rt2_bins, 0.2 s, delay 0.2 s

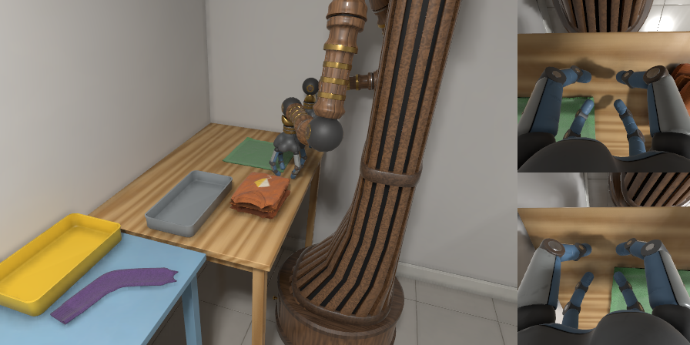R 284 -339 830, 0 0 -100, 71 70 0, 68, tips 0 -44 179, 44 0 179, 0 44 179, -44 0 179. L 286 3 830, 0 0 -100, -70 71 0, 69, tips 0 44 179, 44 0 179, 0 -44 179, -44 0 179. Base. Camera -57 1404 1580, 28 -84 -47, -94 -33 2

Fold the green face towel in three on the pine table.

0 126 128 141 128 128 128 166 128 128 128 128 128 128 128 128 128 128 128 128 126 128 141 128 128 128 165 128 128 128 128 128 128 128 128 128 128 128 128 128 128 128
